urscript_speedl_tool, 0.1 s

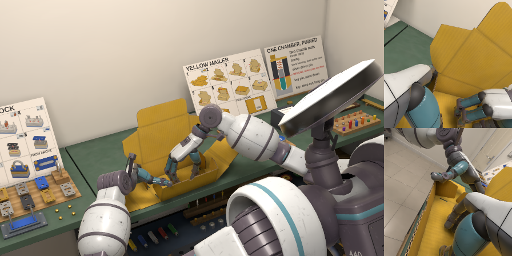R -77 946 1473, -1 100 0, -95 -1 -30, 38, tips 21 29 152, 30 87 154, 6 88 154. L -169 910 1435, 78 46 43, 55 -17 -82, 119, tips 23 42 132, 27 -156 132, 6 -158 133. Base. Camera 1849, -2 45 89, 100 5 0

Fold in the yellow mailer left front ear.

speedl(in_tool([0.000, 0.000, 0.000, 0.00, 0.00, 0.00]), a=5) # right
rq_move(181) # right
set_thumb([0.000, 0.000, 0.000]) # right
set_index([0.000, 0.000, 0.000]) # right
set_middle([0.000, 0.000, 0.000]) # right
speedl(in_tool([0.008, -0.015, -0.014, -0.02, 0.01, -0.04]), a=5) # left
rq_move(0) # left
set_thumb([-0.001, -0.010, 0.008]) # left
set_index([-0.002, 0.013, 0.011]) # left
set_middle([0.000, 0.000, 0.000]) # left
set_base([0.000, 0.000, 0.00])
